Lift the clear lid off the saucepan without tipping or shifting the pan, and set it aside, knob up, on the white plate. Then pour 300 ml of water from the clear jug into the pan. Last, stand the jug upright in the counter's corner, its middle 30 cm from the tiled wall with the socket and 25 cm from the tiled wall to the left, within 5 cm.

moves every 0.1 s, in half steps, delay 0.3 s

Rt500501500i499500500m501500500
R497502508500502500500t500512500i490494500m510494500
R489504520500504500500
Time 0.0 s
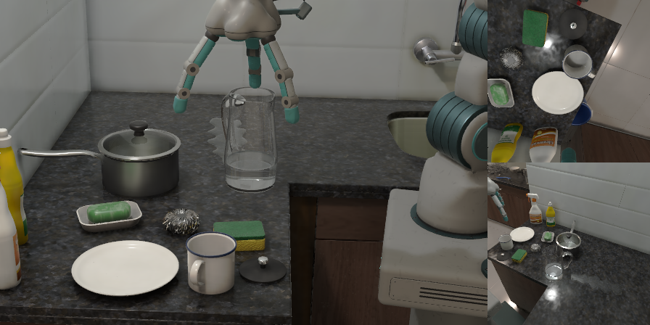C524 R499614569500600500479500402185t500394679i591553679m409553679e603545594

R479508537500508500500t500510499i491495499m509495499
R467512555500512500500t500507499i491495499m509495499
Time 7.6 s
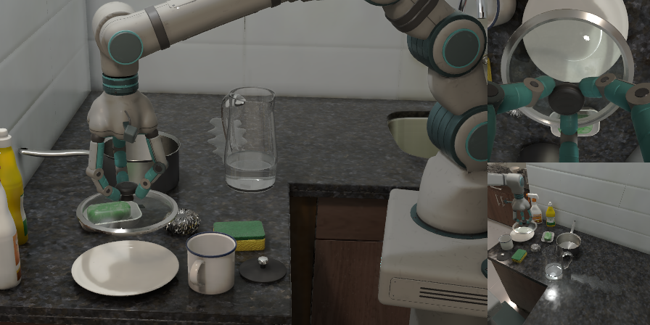C524 R449661569500600501404500530033t500472678i520511678m476514678e552563580

R500538489
R501516497
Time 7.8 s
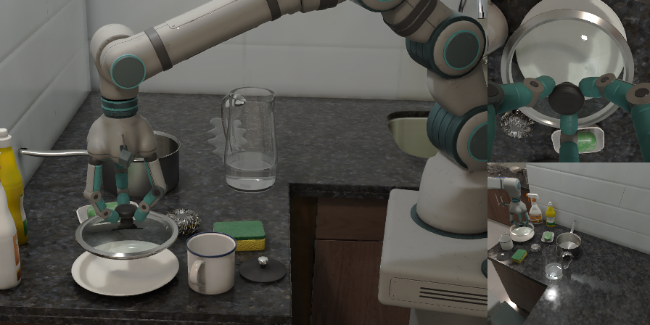C524 R449669564500600501406500533033t500472678i520511678m476514678e550565578

R502504499
hold
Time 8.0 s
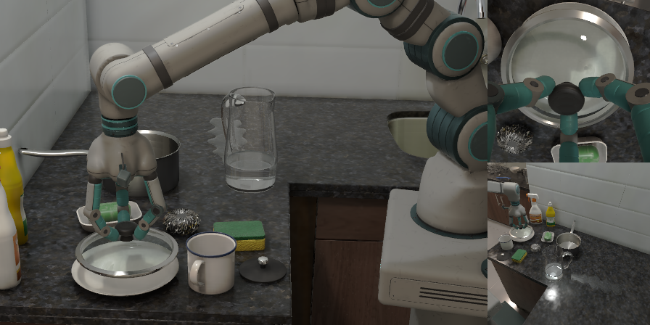C524 R449673563500600500406500534033t500472678i520511678m476514678e549567577

hold
R498508501
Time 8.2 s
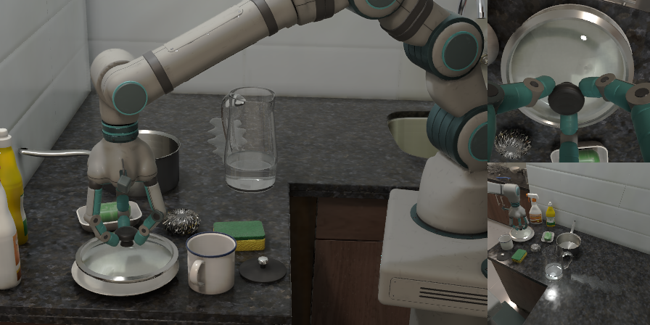C524 R449674563500600500406500534033t500472678i520511678m476514678e549567577

R496518502
R496522502i484492492m517489491
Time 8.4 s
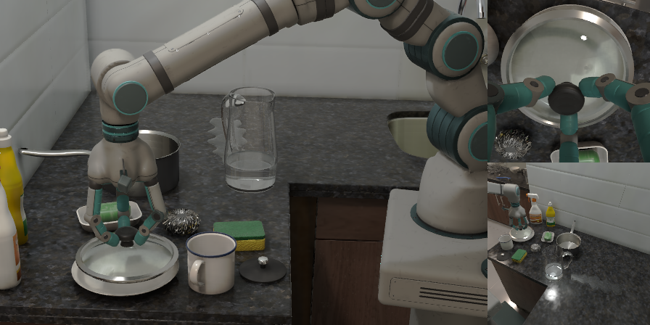C524 R449674563500600500406500534033t500472678i520511678m476514678e549567577

R498520501
R501512502
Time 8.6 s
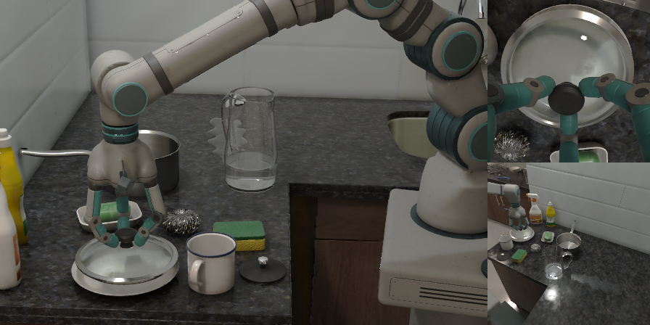C524 R449676563500600500406500534033t500472678i520511678m476514678e548567577

hold
hold
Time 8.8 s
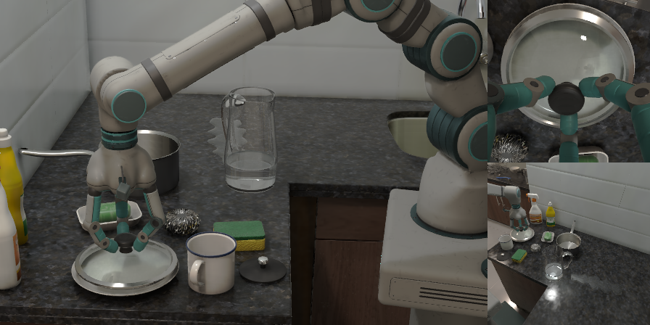C524 R449679563500600500406500534033t500472678i520512678m476514678e547568576

R500500500
Rt500510496i488494494m513492494
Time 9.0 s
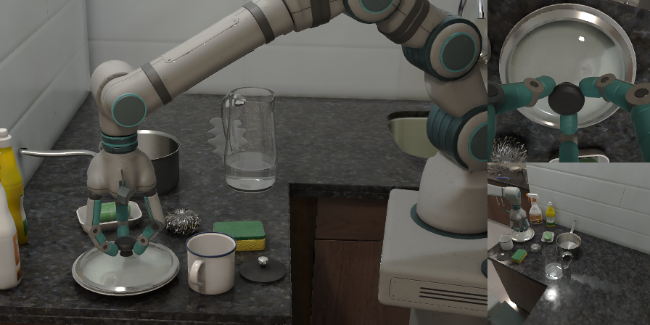C524 R449679563500600500406500534033t500472678i520512678m476514678e547568576

Rt500503499i496498498m505497498
Rt500499500i501500500m499500500
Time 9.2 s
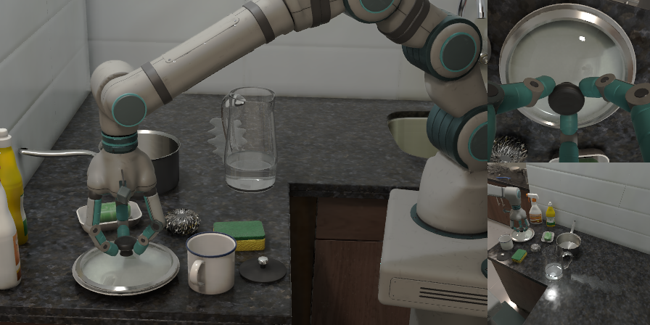C524 R449679563500600500406500534033t500472678i520512678m476514678e547568576

Rt500497500i503502500m497501500
Rt500495500i504502500m496502500
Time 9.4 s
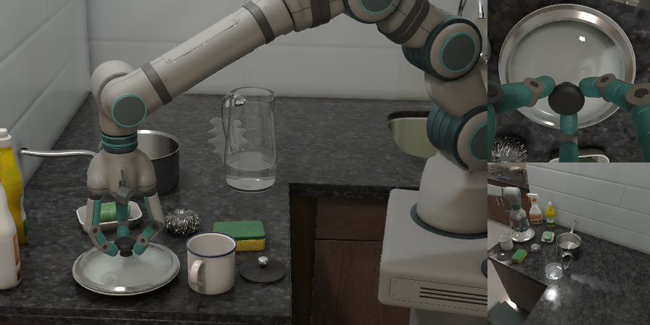C524 R449679563500600500406500534034t500472678i521512678m475515679e547568576

Rt500493500i509505500m495503500
Rt500496500
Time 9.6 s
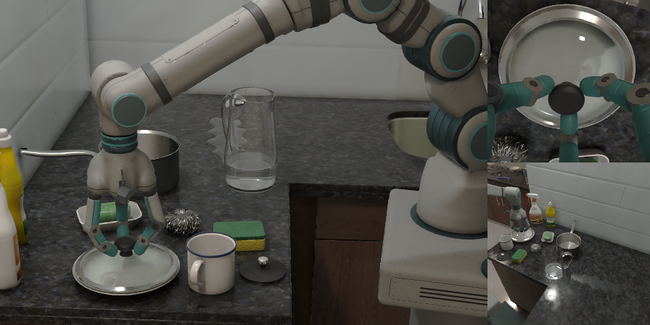C524 R449679563500600500406500534038t500470678i522513678m474515679e547568576

Ri505503500m498501500
hold
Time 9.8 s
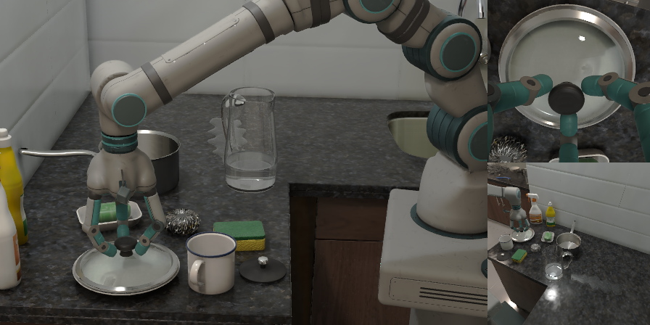C524 R449679563500600500406500534044t500467678i525514678m471517679e547568576

hold
R504486505499502498500t500487500i511507500m489506500
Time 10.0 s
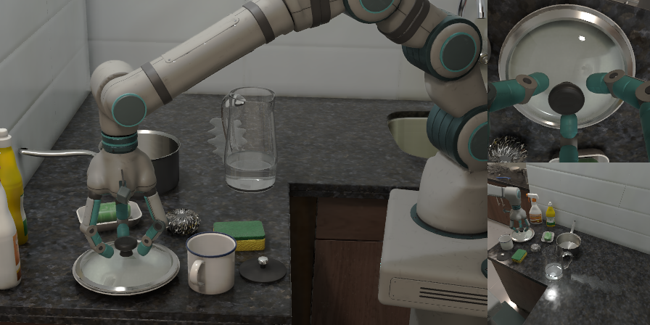C524 R449679563500600500406500534051t500465678i530517678m469518679e547568576

R507470512498504496500t500475500i522513500m479512500
R514448522496508495500t500466500i530518500m470517500
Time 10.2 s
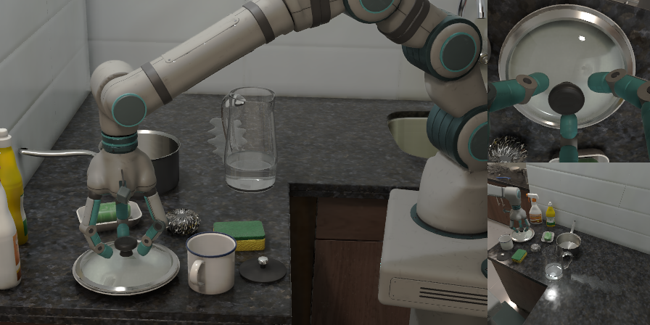C524 R449679563500600500406500534051t500465678i530517678m469518679e547568576

R520434533495510493500t500464500i533519500m467519500
R526420541492514492500t500463500i534520500m466520500
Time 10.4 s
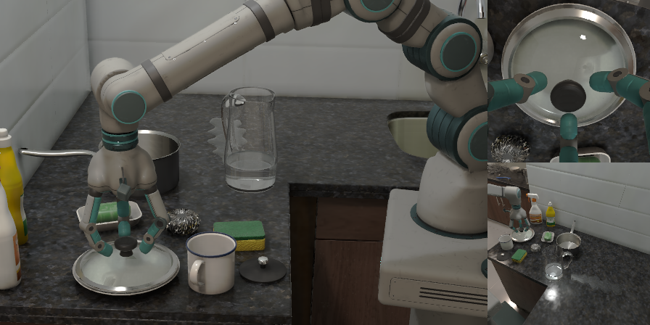C524 R449676564501600499406501535072t500453679i539523679m461523679e548567577

R534420549487518490500t500475500
R540424557484524487500
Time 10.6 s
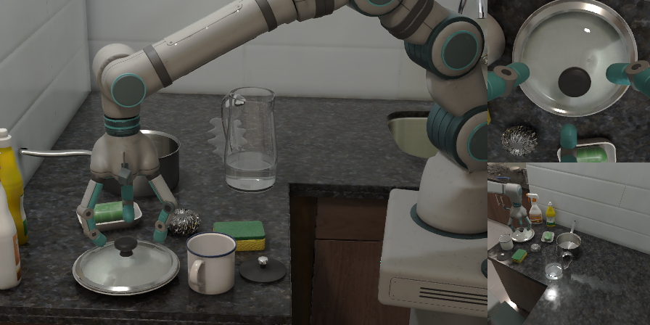C524 R452669568503600497408504538118t500430679i559534679m441534680e551564580

R542434563481528486500t500495499
R543446564479528487500t500498500
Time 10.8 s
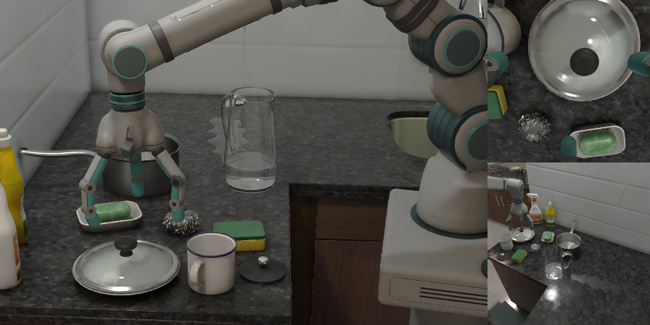C524 R455660573506600492411508544163t500408679i579546679m421545680e555561583

R543452564479528487500t500499500
R543454564479528487500
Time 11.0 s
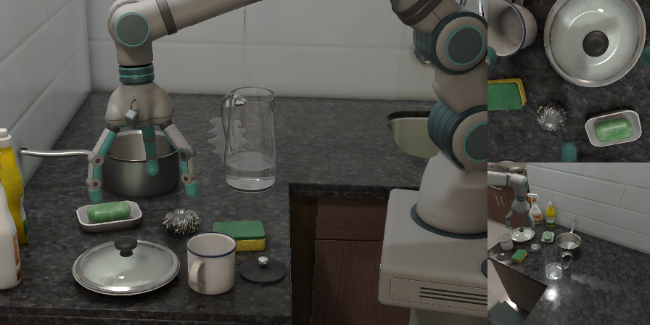C524 R460652579509598484417516553171t500405679i582548679m418548679e558558588

R545454564477528488500
R545458565478528490500
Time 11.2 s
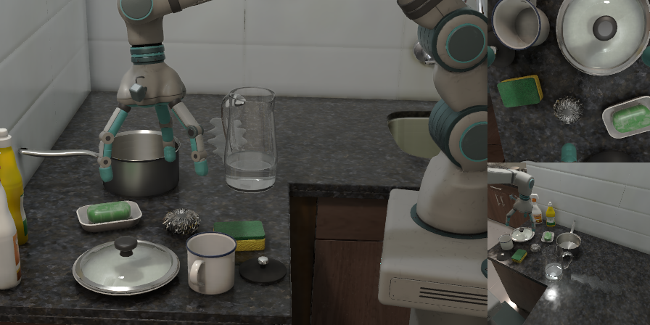C524 R465647586511596475424524560172t500404679i582548679m418548679e561556592

R545458565477528492500
R548462566477528492500
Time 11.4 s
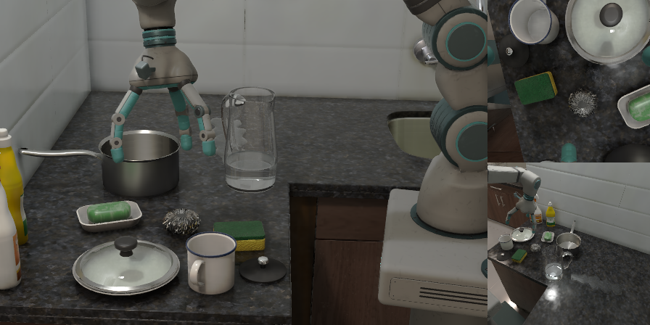C524 R470642593511593466432532565172t500404679i582548679m418548679e564554596

R546464567478528494500
R549466568477528497500
